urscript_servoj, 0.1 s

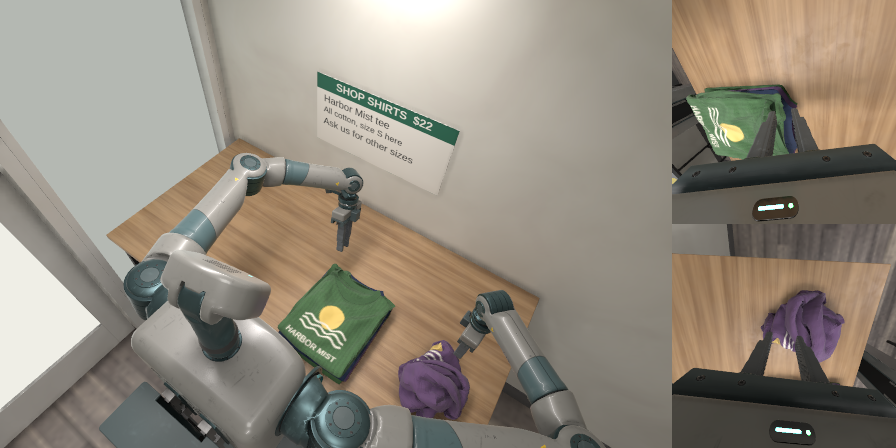R joints 79 64 -90 111 -98 83 -36, 535 -390 203, -1 0 -100, -99 11 1, 43. L joints 85 21 -106 66 -68 79 -47, 657 118 162, -30 -14 -94, 95 1 -31, 28. Torso joints 886. Base. Camera -66 -299 1319, 53 33 -78, 57 -82 4
servoj([1.3849, 1.1235, -1.5709, 1.9393, -1.7055, 1.4446, -0.6350]) # right
rq_move(170) # right
servoj([1.4916, 0.3628, -1.8493, 1.1516, -1.1884, 1.3830, -0.8279]) # left
rq_move(199) # left
set_torso([0.886])
set_base([0.000, 0.000, 0.0000])

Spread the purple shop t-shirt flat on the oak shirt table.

servoj([1.3544, 1.0893, -1.5915, 1.8102, -1.7217, 1.3817, -0.6406]) # right
set_base([0.000, 0.000, -0.0001])
